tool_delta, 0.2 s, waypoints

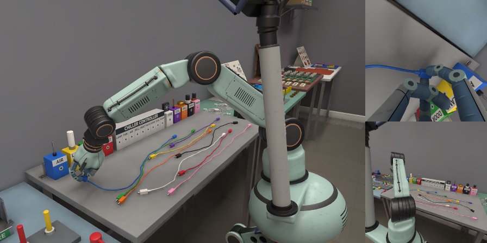R -336 497 802, -38 89 24, -74 -45 50, 19, tips 0 28 100, 12 1 144, -12 3 144. Base. Camera 1354, 0 34 94, 100 -1 0

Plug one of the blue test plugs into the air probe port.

R498488515503500500496t500500500i479499489m521497489 B500500500
